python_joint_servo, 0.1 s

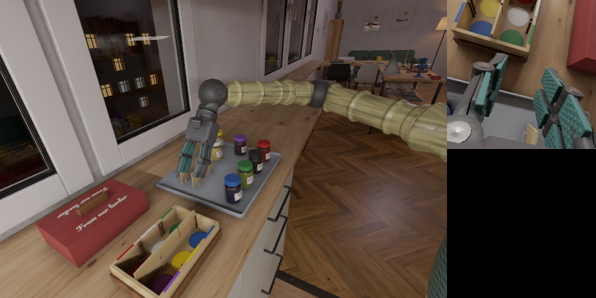R joints 92 52 98 105 109 66 -28, 758 -124 1028, 12 57 -81, 98 -19 1, 45. Torso joints 579. Base. Camera 487 338 1363, 31 -83 -46, -94 -32 -4
arm.servo_j([1.600, 0.915, 1.708, 1.832, 1.908, 1.158, -0.494])
arm.gripper.move(0.045)
torso.move(0.579)
base.move(0.000, 0.000, 0.000)

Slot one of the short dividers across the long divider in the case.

arm.servo_j([1.600, 0.974, 1.714, 1.802, 1.950, 1.195, -0.581])
torso.move(0.577)
